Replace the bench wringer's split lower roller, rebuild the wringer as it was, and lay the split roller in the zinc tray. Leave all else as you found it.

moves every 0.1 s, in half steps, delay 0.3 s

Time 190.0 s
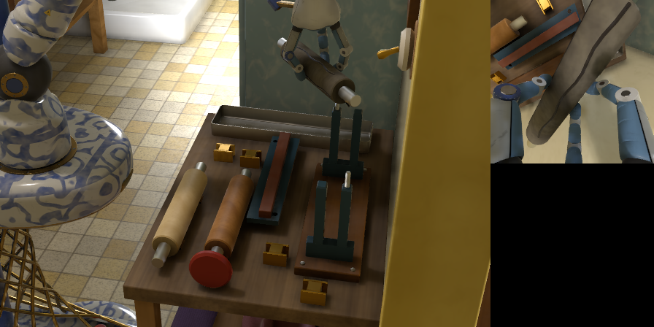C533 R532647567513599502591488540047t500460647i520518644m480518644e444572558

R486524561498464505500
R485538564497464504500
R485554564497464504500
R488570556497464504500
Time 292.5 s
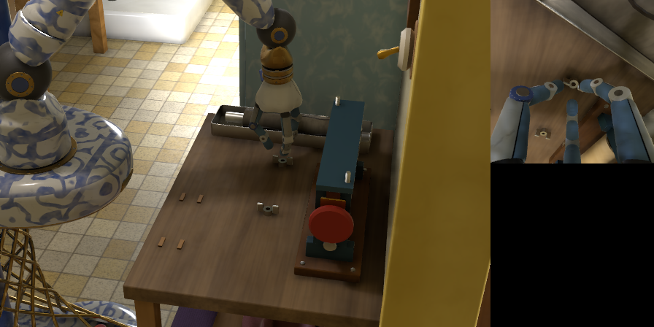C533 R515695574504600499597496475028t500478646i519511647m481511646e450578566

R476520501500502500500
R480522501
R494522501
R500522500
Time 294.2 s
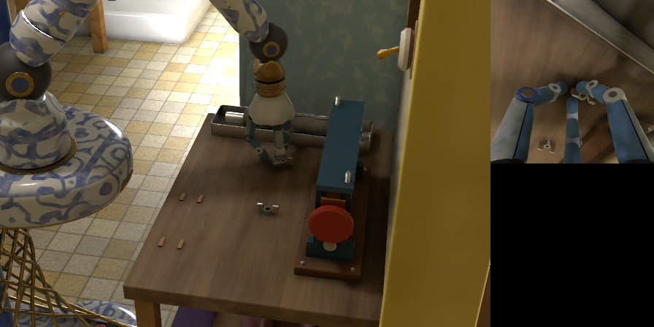C533 R511702574504600499597496474015t500484646i513507647m486508647e452580567

Rt500504500i495497499m504498500
Rt500504500i499500499m500500499
Rt500504500m500501499
Rt500501499i495498498m505498498
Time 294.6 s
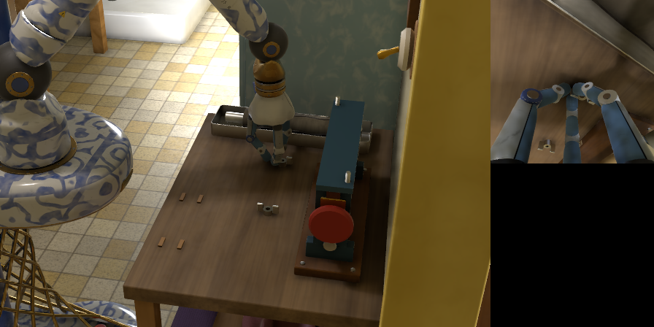C533 R511702574504600499597496474005t500489646i508504647m490505647e452580567

Rt500503498i490495496m510495496
Rt500504497i489493494m511494495
Ri489495494
hold
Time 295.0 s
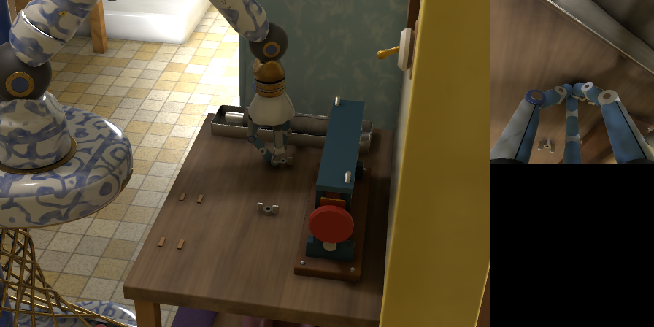C533 R511702574504600499597496474003t500491646i508504647m490506647e452580567

Rm510497495
hold
R500498500
R500488500
R500476500
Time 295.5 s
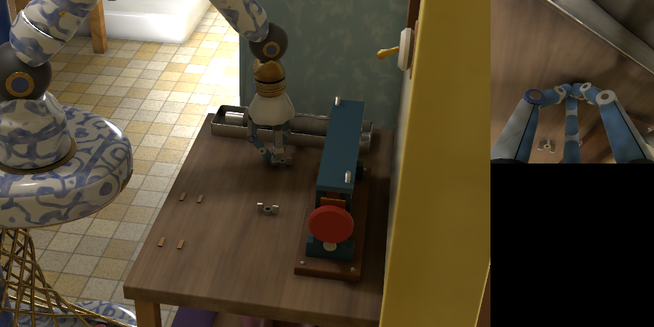C533 R511702574504600499597496474002t500491646i507503647m491504647e452580567

R500462500
R504448498
R510426493
R518410486499498498500
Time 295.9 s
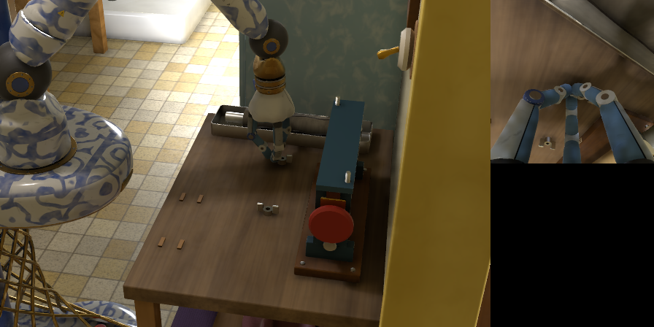C533 R511699574504600499597496474002t500491646i507503647m491504647e451579567

R528404481
R537404476499498498500
R542404472
R542404472499496498500
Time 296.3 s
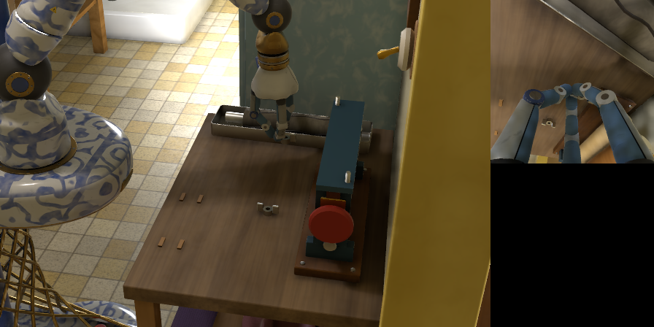C533 R514684572505600499597495475002t500491646i507503647m491504647e445574565

R542406472499496498500
R545412473499496498500
R552430469499496498500
R554454466499496498500
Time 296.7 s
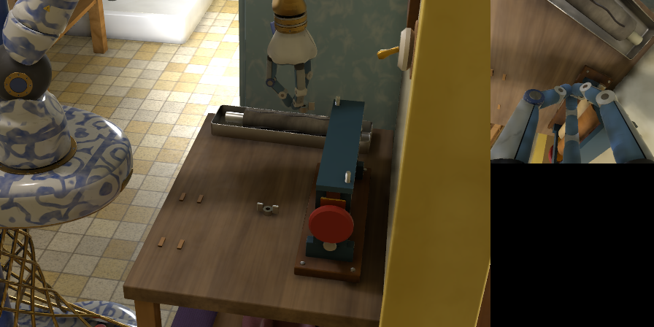C533 R522664567507600499597493477002t500491646i507503647m491504647e442571562

R542496472
R526528485
R511528495
hold
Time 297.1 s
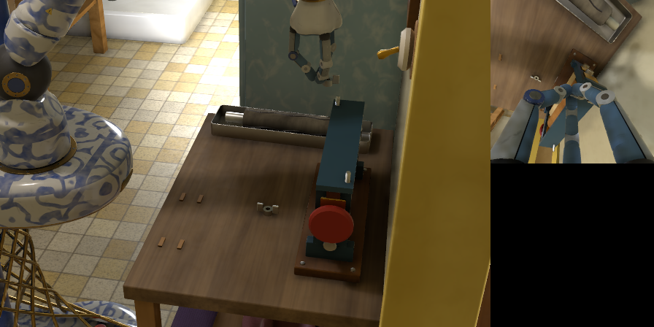C533 R533648560508600499598492480002t500491646i507503647m491504647e447574559

hold
R500500500i489497494m510498495
hold
hold
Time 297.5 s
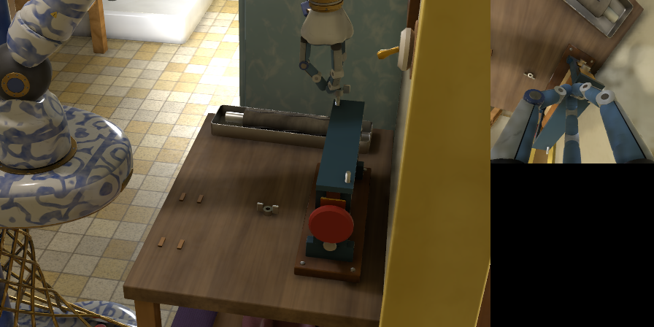C533 R536653558508600499598492480002t500491646i507503647m491504647e450577559

R500500500502502499500
R500502500503504501500
R500504500504506503500
R500508500
R500510500
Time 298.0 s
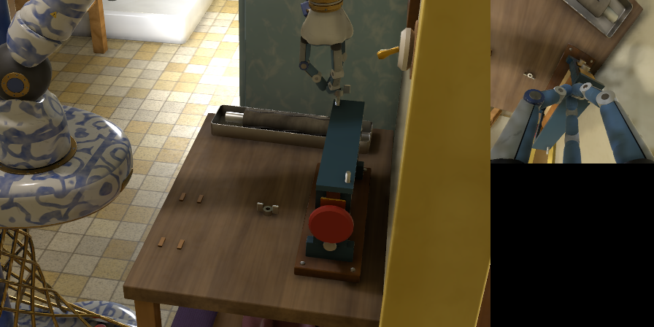C533 R536653558508600499597492479001t500491646i507503647m491505647e450577558

R499512498
R499512498
R500510500
R500508500
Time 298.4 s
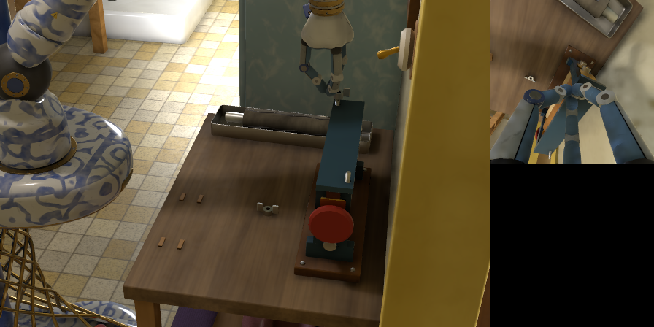C533 R536654558507600500597493476001t500491646i507503647m491505647e451578558

hold
hold
hold
hold
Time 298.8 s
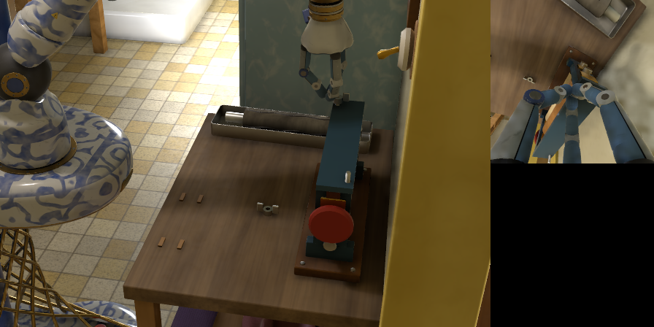C533 R536657558507600500597493477001t500491646i507503647m491504646e451578558

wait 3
Ri489497495m509498496
Rt500502499i495499498m504499498
Rt500499500i501500500m499500500
hold
Rt500498500i501501500m499501500
Rt500498500i501502500m498502500
Rt500497500i503503500m497502500
Rt500494500i508506499m495504500
Ri507505499m496503500
Rt500496501i504503500
hold
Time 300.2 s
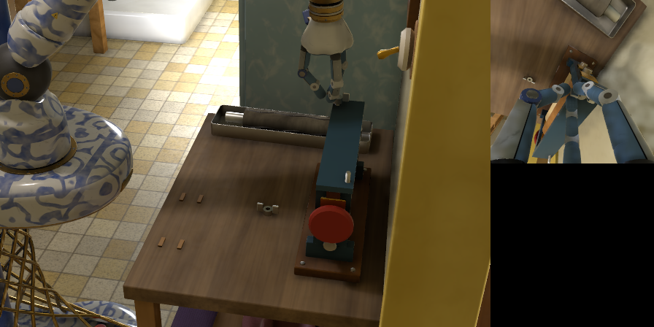C533 R536657558507600500597493477009t500487646i511505647m488506647e451578558

R496486502500498500500
R494468505500494500500
R492466506499484498500t500494500i505503500m495503500
R491482505496472497500t500488500i509506500m490506500
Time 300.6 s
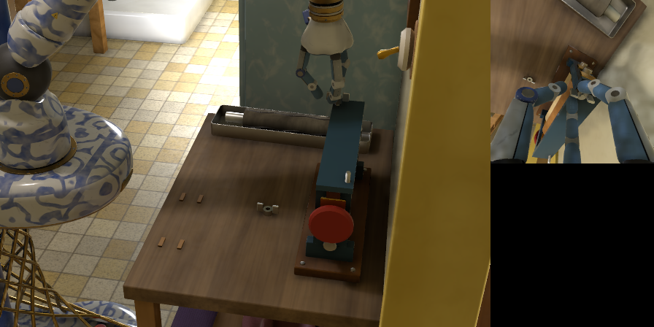C533 R536657558507600500597493477020t500483647i516509647m484509647e451578558

R493494504495464498500t500484500i514508500m486508500
R493498504492462497500t500483500i516509500m484509500
R494500505492462497500t500482500i516510500m484510500
R490500507495462498500t500482500i516510500m484510500
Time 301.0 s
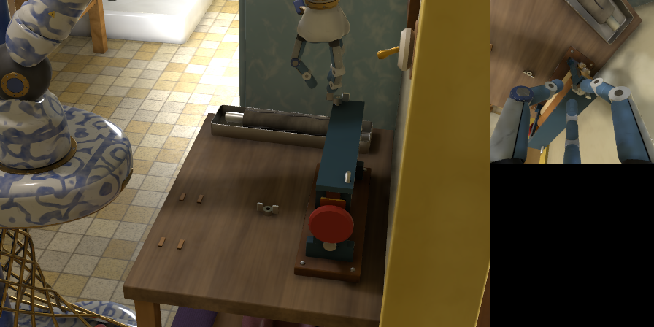C533 R534651559508600500599492492034t500474647i521512647m478512647e449576558

R489500505495462498500t500482500i516510500m484510500
R489500505494462496500t500482500i517509500m484509500
R490498507494462496500
R488498508495462498500
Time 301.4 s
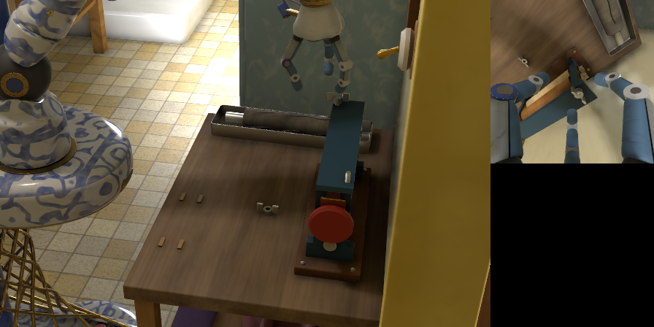C533 R533651561510599498597490521078t500452647i540524647m460523647e446574558

R489500505495462498500t500498499
R493500504495462498500
R495500503494462496500m499501500
R496500505494462496500
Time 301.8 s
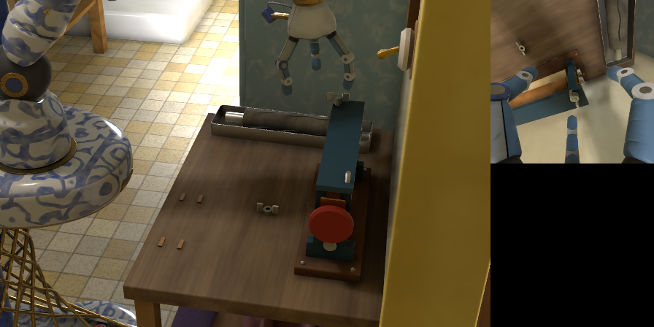C533 R531651562513599497587490548108t500437647i554531647m447531647e443572557

R491506505495470498500
R488514506497480499500
R490514507498490501500
hold
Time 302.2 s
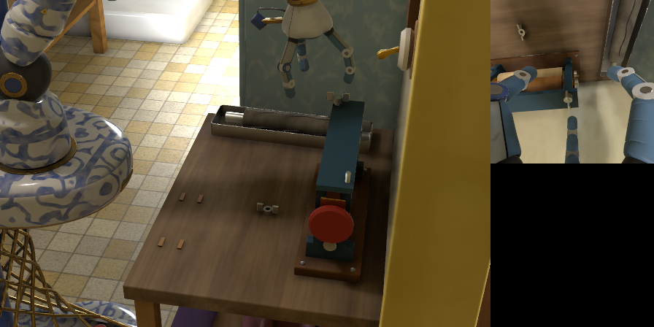C533 R530651563516599497570491570109t500437646i554531647m446531647e441570556

R500502500500500500500
hold
hold
R498510501
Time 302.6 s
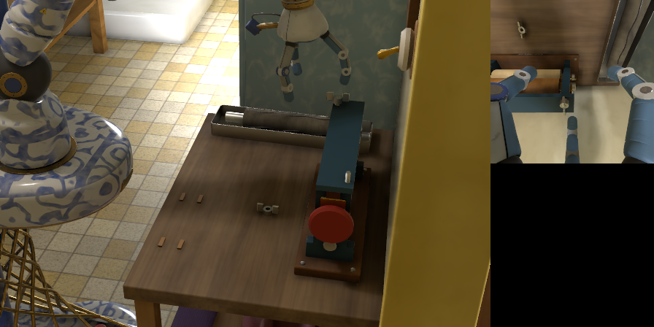C533 R528654564516599497566492575109t500437646i554531647m446532647e440569556

R496526502
R498534501
R498530501
R504520498
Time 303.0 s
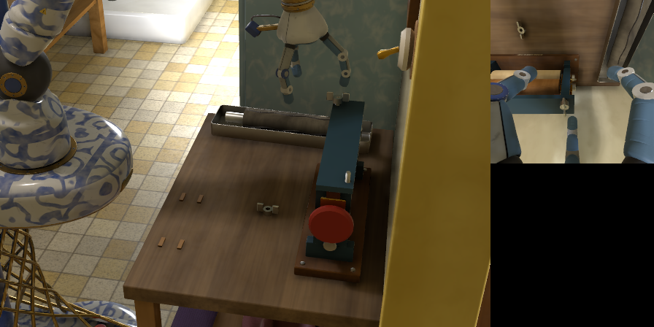C533 R528655564516599497566491575109t500437646i554531647m446532647e440569556

R507508492
R511502486
R506500481
R503500479
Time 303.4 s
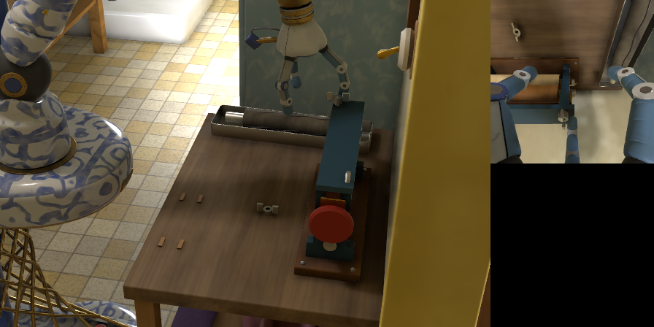C533 R528661564516599497566492575109t500437646i554531647m446532647e441571556

R498500474
R488500472m497497499
R477500473
R467498483
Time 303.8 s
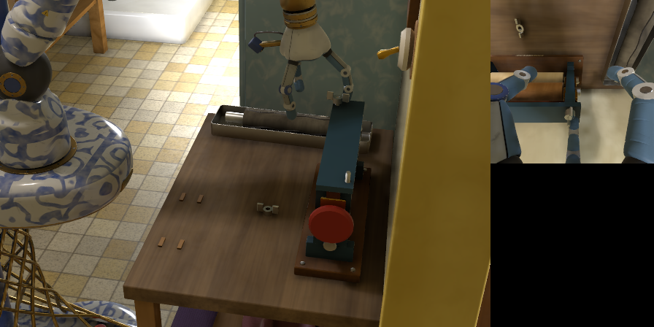C533 R529661560516599497565491575109t500437646i554531647m448534647e442571555

R462498497m500494500
R465500511m502494501
R472500523m504494501
R485498532m506496501
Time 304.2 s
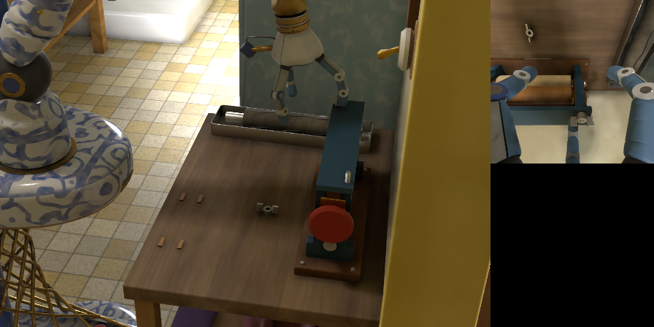C533 R524661556517599497565491575112t500437646i554531647m442534646e439569553

R498498537
R513500534m506499501
R523500528
R531502516
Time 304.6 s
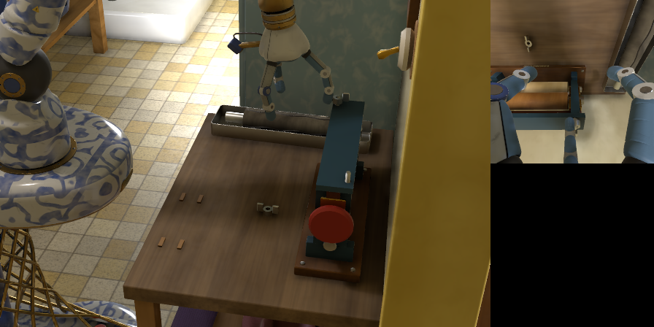C533 R520661561517599497566491575110t500437646i554531647m442528646e434567554

R535502502m501503500
R534500487m500505500
R528500477m498507500
R517500467m496507500
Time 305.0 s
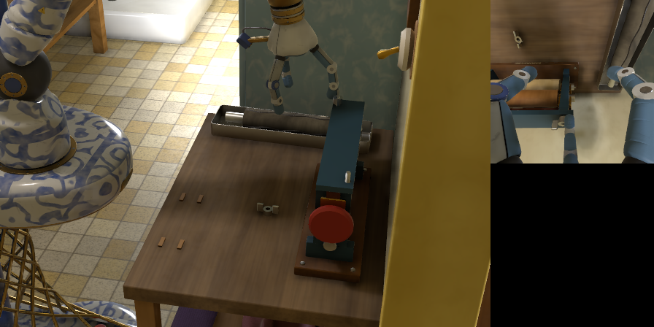C533 R525661566516599497566492575106t500437646i554531647m448524647e438569556

R502502461m494505499
R488500463m493503499
R477498469m494501499
R469498482
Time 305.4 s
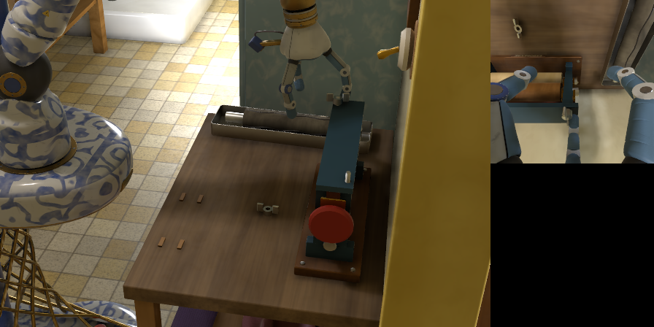C533 R529661561516599497565492575107t500437646i554531647m451533647e442571555

R463500494m499497500
R464500509m502494501
R469498523m505492501
R481498532m507491502
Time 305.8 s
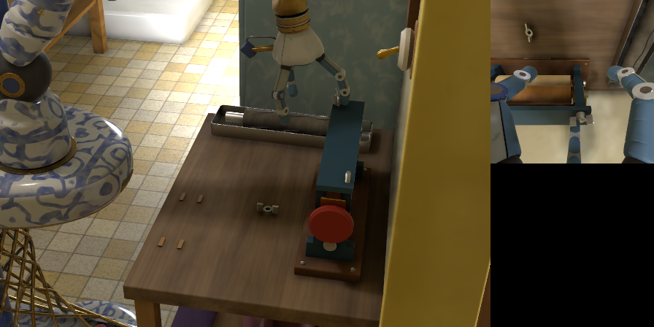C533 R525661556517599497565491575115t500437646i554531647m441540645e439569553

R494500537m509493502
R509500536m509496501
R522500529m508498501
R531500518
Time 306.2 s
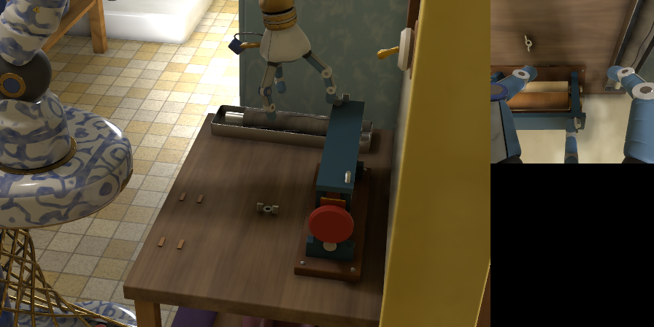C533 R520661560517599497566491575112t500437646i554531647m440530646e435567554

R535502502m502503500
R533502490m500505500
R527502477m497507500
R517500467m495507500
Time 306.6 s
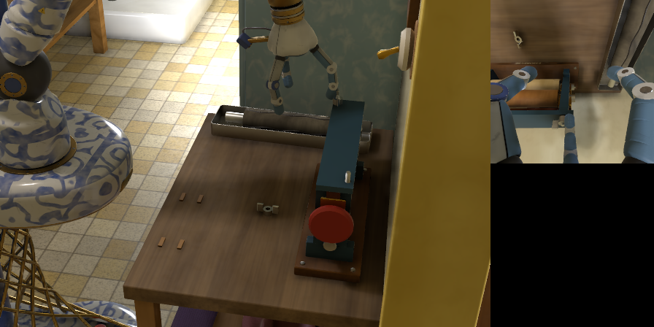C533 R525661565516599497566492575105t500437646i554531647m449524647e438569556

R505500462m493506499
R490500462m492503499
R477500469m494501499
R468500481m496499499
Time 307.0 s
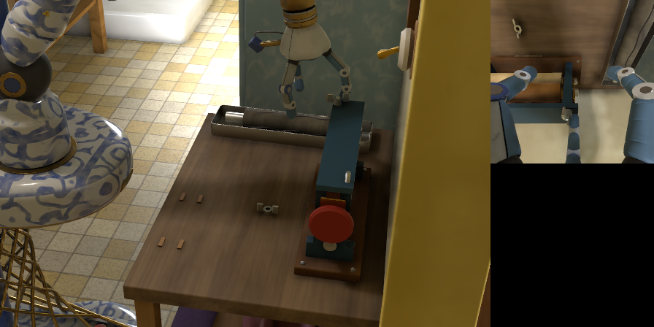C533 R529661561516599497565491575107t500437646i554531647m451533647e442571555

R463498494m499497500
R464498509m501495501
R469498523m504492501
R478500523m506491501
